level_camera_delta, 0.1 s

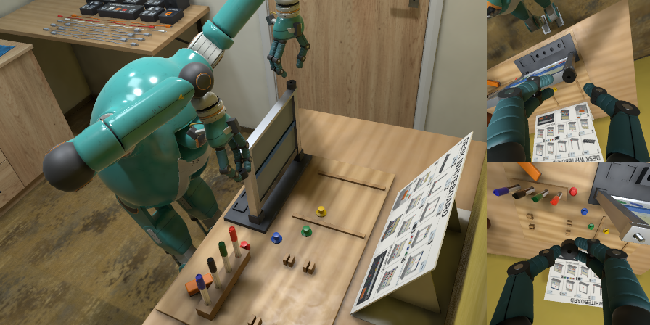R -105 684 765, 25 95 -17, 31 9 95, 18, tips 0 -19 145, 12 16 147, -12 16 146. L 41 629 1107, -4 100 -5, 82 6 57, 45, tips 0 32 145, 12 -31 147, -12 -31 146. Base. Camera 980, -9 65 75, 99 14 0

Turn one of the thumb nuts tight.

R500487513490471502486t500515494i500487495m500489496 L499514500505470498499t500500500i500500500m500500500 B500500500
